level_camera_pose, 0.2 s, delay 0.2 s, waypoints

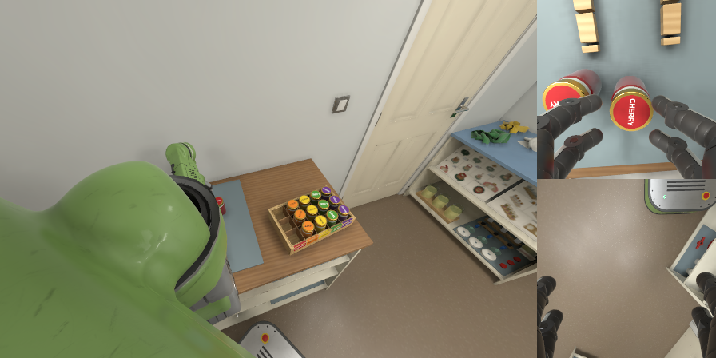R 508 604 -70, 0 100 0, -74 0 67, 126, tips 18 -74 147, 18 74 147, -18 74 147, -18 -74 147. L -301 687 520, 1 100 0, -98 1 -19, 46, tips 19 31 147, 18 -31 146, -18 -31 146, -18 31 147. Base. Head 42 47. Camera 1669, 0 73 68, 100 0 0
R627651233500600500426500567126t500500500i500500500m500500500r500500500 L425672380501600500402501481046t500500500i500500500m500500500r500500500 B500500500 E500500

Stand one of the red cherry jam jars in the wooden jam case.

R627651232 L423672381500600500402500481046m500501500 E499500
